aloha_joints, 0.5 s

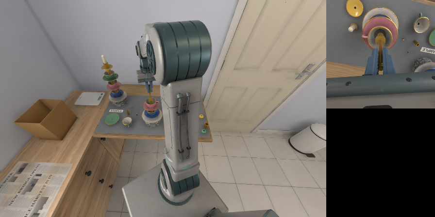R joints 13 11 0 104 0 64 3, 492 -101 1122, 1 0 -100, 28 96 0, 7. Torso joints 543. Base. Head -31 48. Camera -9 110 1553, 58 -35 -74, -52 -86 0
[0.229, 0.189, -0.003, 1.818, 0.005, 1.124, 0.055, 0.06, 0.543, 0.000, 0.000, 0.000, -0.541, 0.831]

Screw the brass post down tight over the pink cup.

[0.189, 0.194, -0.053, 1.813, 0.022, 1.130, 0.466, 0.00, 0.543, 0.000, 0.000, 0.000, -0.539, 0.831]
